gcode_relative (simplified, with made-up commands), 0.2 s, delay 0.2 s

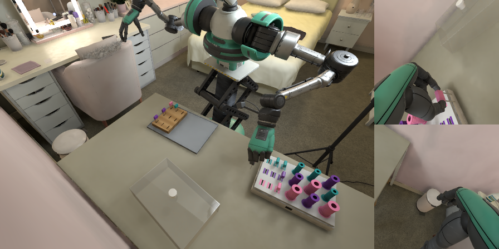R 382 -404 307, 0 0 -100, 100 0 0, 96, tips 15 -12 123, 21 106 124, 4 106 125, -13 107 122, -28 104 102. L 402 506 133, -3 20 -98, -94 -33 -4, 11, tips 15 -28 124, 15 -63 125, 6 -45 63, -10 -43 56, -22 -42 51. Base. Camera 823 643 719, -42 -54 -73, -78 63 -2

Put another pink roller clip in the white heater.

T2 G91 G1 X-4.5 Y31.8 Z-5.7 A-0.4 B-0.6 C0.5 S0.0
